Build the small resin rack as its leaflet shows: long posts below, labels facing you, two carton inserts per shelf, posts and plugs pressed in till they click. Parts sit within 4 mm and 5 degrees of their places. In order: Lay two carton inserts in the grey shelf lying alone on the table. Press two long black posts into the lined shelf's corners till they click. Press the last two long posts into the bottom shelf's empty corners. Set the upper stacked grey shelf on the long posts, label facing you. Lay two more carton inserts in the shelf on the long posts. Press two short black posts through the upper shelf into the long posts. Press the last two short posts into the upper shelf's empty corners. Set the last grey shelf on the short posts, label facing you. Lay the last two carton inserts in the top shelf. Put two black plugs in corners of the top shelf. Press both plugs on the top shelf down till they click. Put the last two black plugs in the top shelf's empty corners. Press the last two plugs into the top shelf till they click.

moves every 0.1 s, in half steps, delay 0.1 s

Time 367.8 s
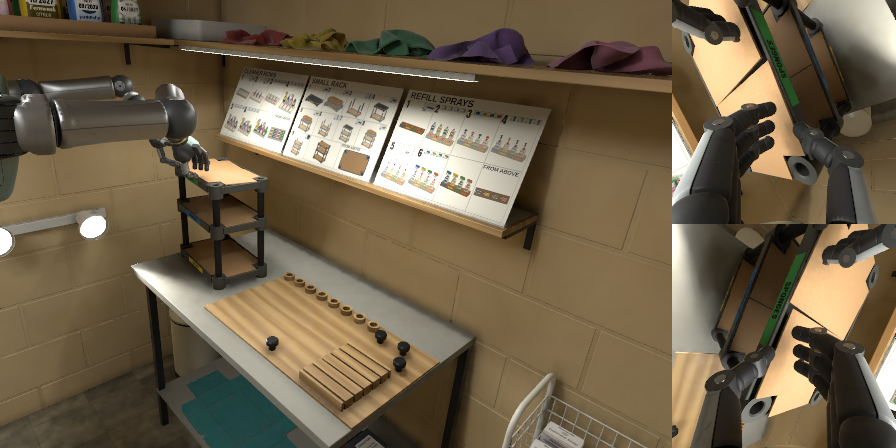C521 R391604630518581556525442577020t500480645i523518646m500518646r477518647e409541523 L369602659559581502419559495020t500519645i523482646m500482647r477482646e259547628

R496498507 L506498501
R498496508 L504498500
R498496508 L506498501
R497496505 L504494500e512492499
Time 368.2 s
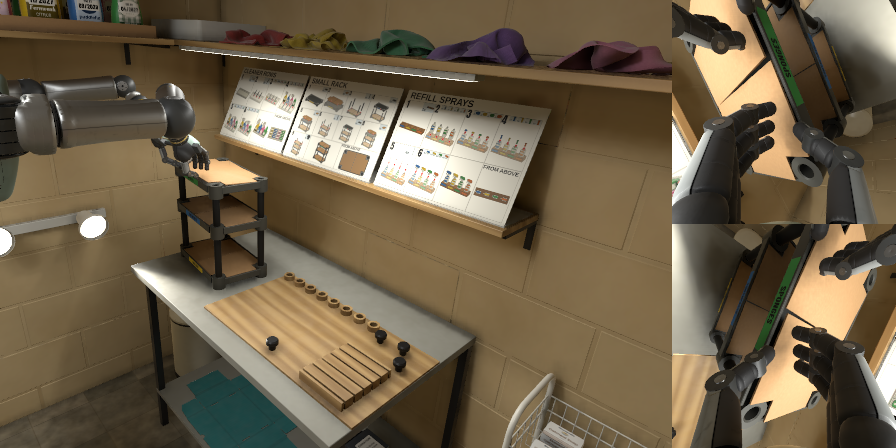C521 R390603633518581555525442577020t500480645i523518646m500518646r477518647e407541525 L370602660559581502419559495020t500519645i523482646m500482647r477482646e260547628

R494486499 L498484495e503488499
R493474487 L492472489
R510470467 L495472484
R529476452 L502476483
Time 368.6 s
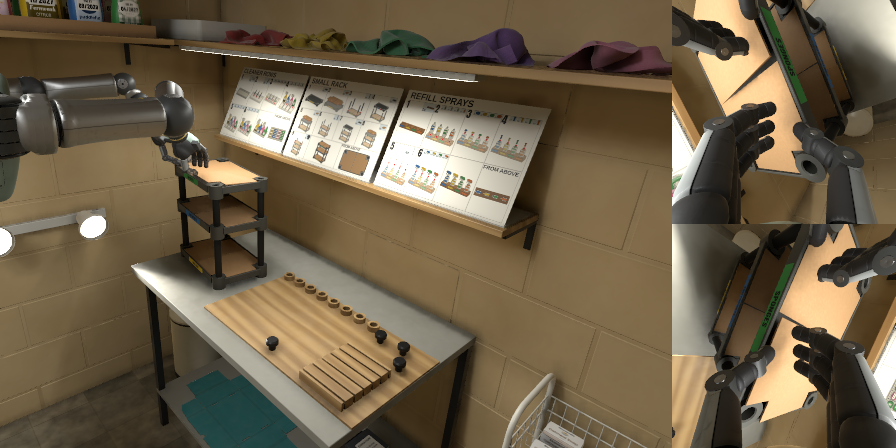C521 R389601633518581556525441577020t500480645i523518646m500518646r477518647e406540525 L370600660559581502419559495020t500519645i523482646m500482647r477482646e260545628

R525488463 L507486486
hold
hold
R497498501
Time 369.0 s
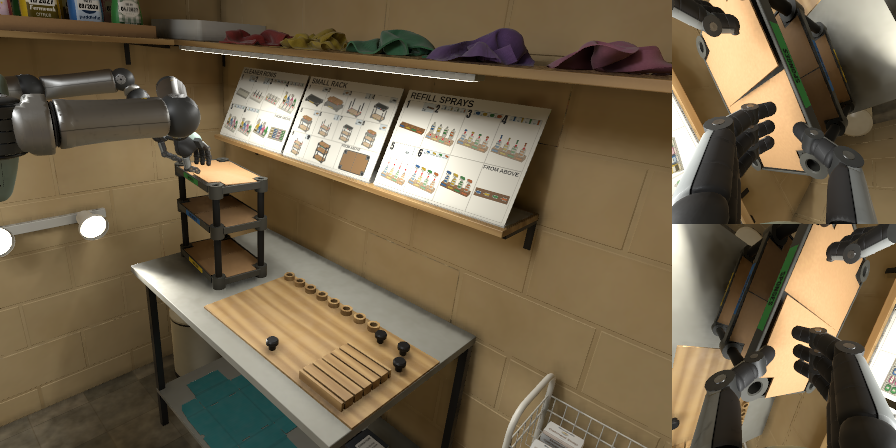C521 R394598627518581556525441577020t500480645i523518646m500518646r477518647e412539520 L371596657559581502419559495020t500519645i523482646m500482647r477482646e260544628

hold
R498496495
hold
L501496494
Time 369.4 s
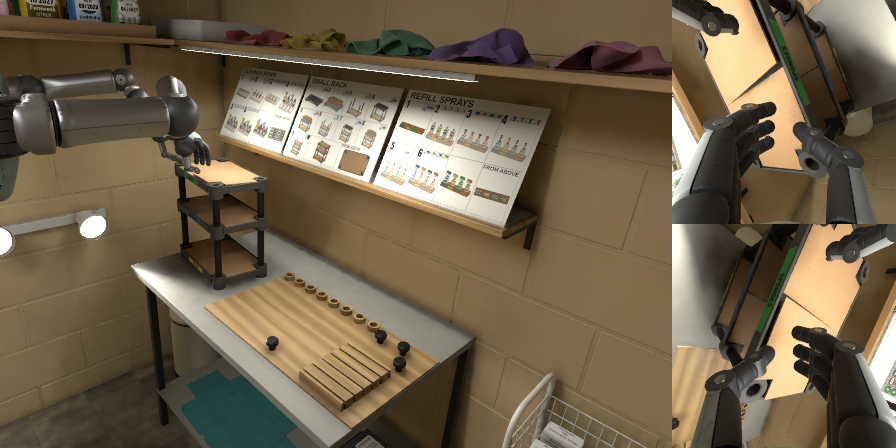C521 R393598627518581556525442577020t500480645i523518646m500518646r477518647e411539520 L370597658559581502419559495020t500519645i523482646m500482647r477482646e260544628

hold
hold
hold
hold
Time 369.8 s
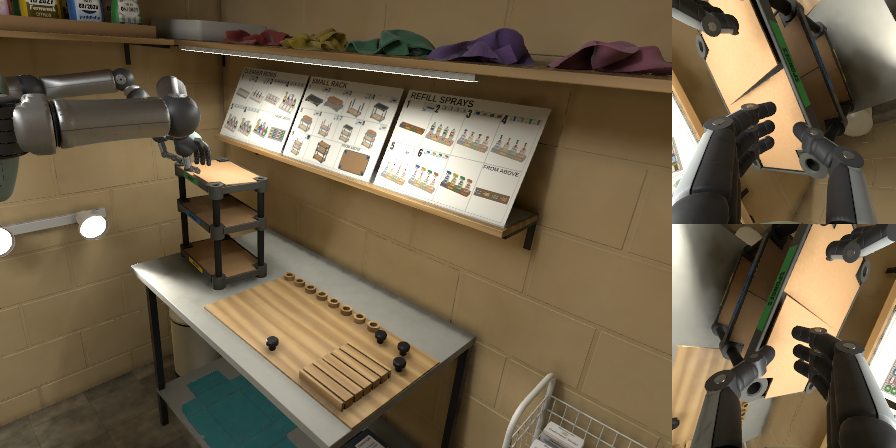C521 R394598627518581556525441577020t500480645i523518646m500518646r477518647e411539520 L371597658559581502419559495020t500519645i523482646m500482647r477482646e260544628

R515498501495496502500
R534500508489490504500e491484513
R553500515483484503500
R560502519480482504500
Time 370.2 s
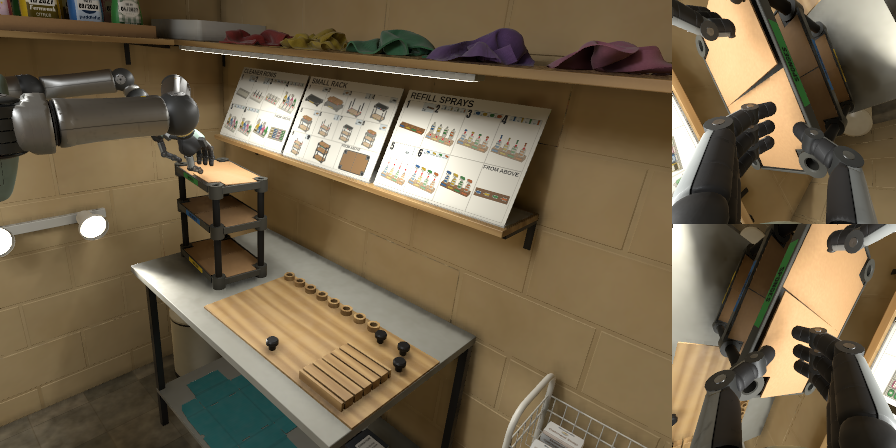C521 R397598628515584553523445580020t500480645i523518646m500518646r477518647e411537521 L370596658559581502419559495020t500519645i523482646m500482647r477482646e260544628

R556510517479482505500
R547516513482486504500
R525518504
R508518497498498499500
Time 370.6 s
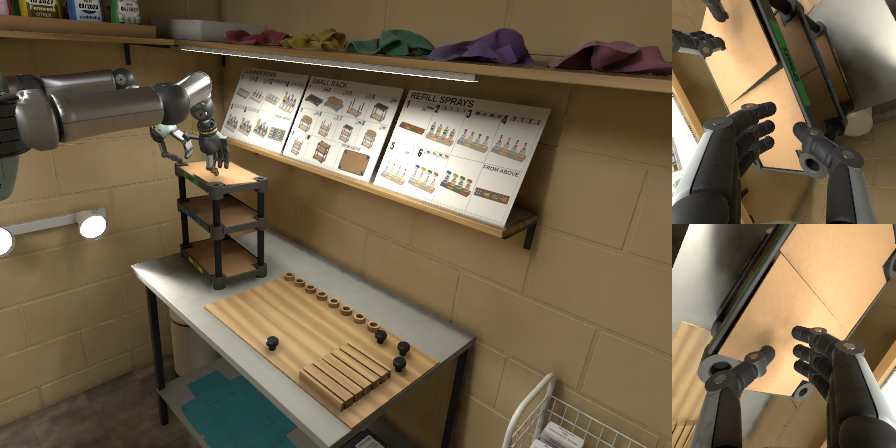C521 R409601633506591541513459590020t500480645i523518646m500518646r477518647e402534529 L371597658559581502419559495020t500519645i523482646m500482647r477482646e260544628

R498514495
R496504500
R494504504
R490504506
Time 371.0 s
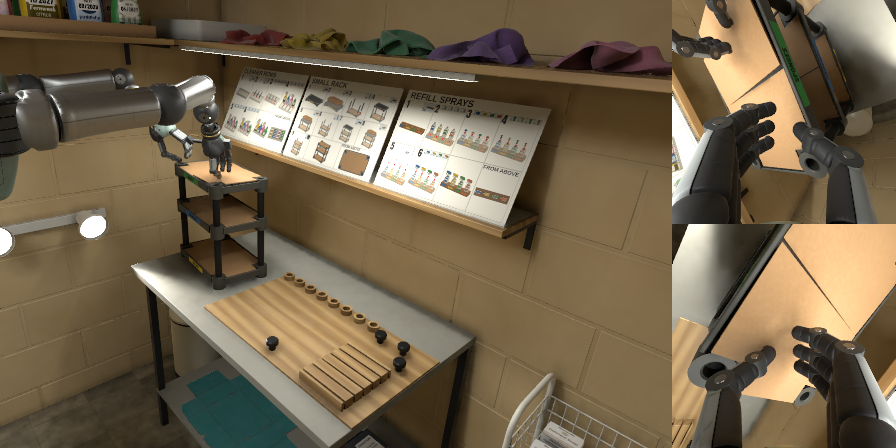C521 R409604633506591540512459591019t500481645i523518646m500518646r477518647e401535530 L371596658559581502419559495020t500519645i523482646m500482647r477482646e260543628

R492504507t500499500
R493502505
R493502501
R494498499
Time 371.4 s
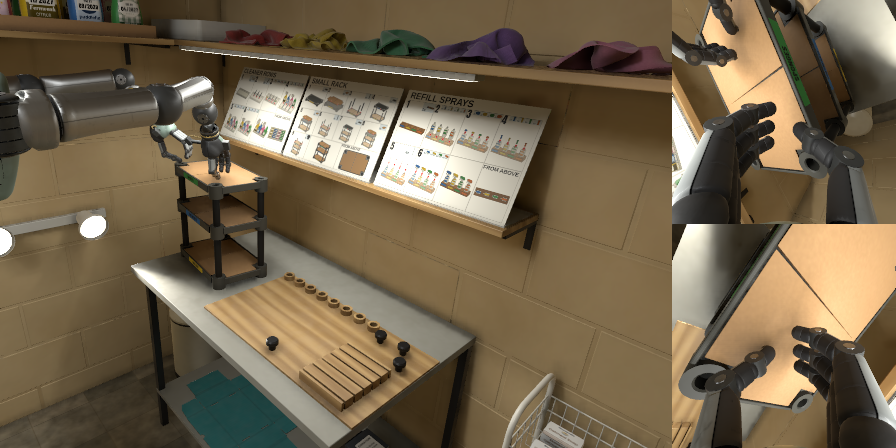C521 R408605636506591540512460591020t500481645i523518646m500518646r477518647e398535533 L371597658559581502419559495020t500519645i523482646m500482647r477482646e260543628

R493484496
R489472490502500501500
R476470477504504500500
R461474462510510498500
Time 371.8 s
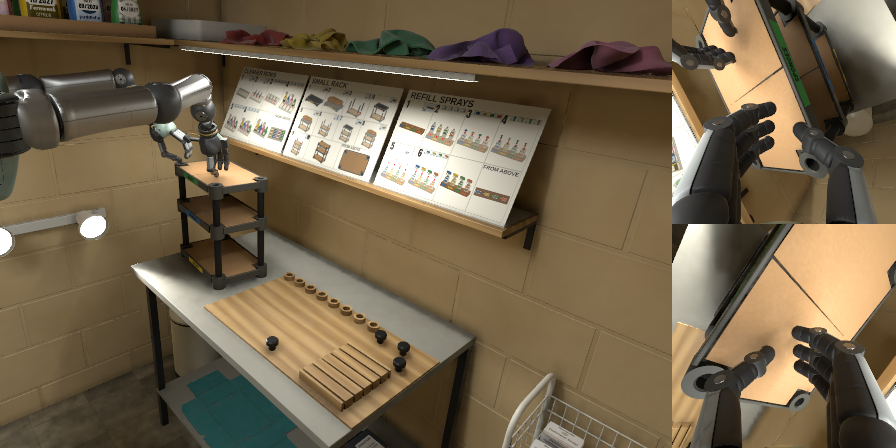C521 R406602636506591541512459590020t500480645i523518646m500518646r477518647e398534533 L371597658559581502419559495020t500519645i523482646m500482647r477482646e260543628

R455482461518514496500
R457490465522518496500
R463496472521518497500e529518474
R471496481517514497500
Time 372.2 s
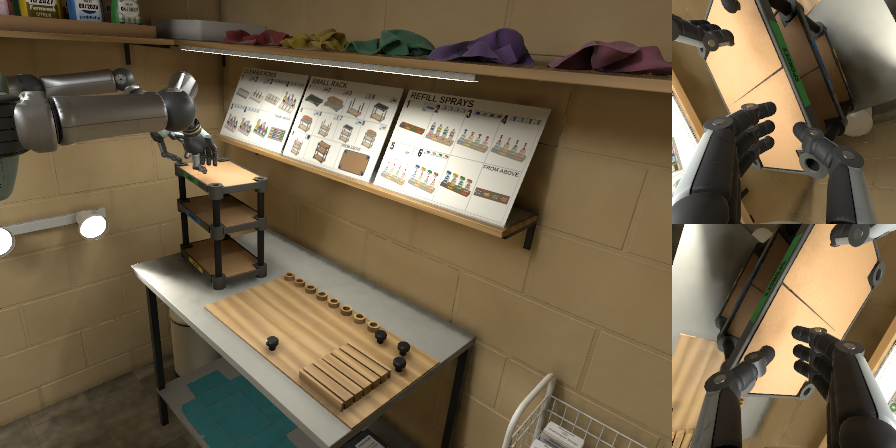C521 R397598629513585550520448583020t500480645i523518646m500518646r477518647e409537523 L371597658559581502419559495020t500519645i523482646m500482647r477482646e260543628

R483498489510508498500
hold
hold
hold
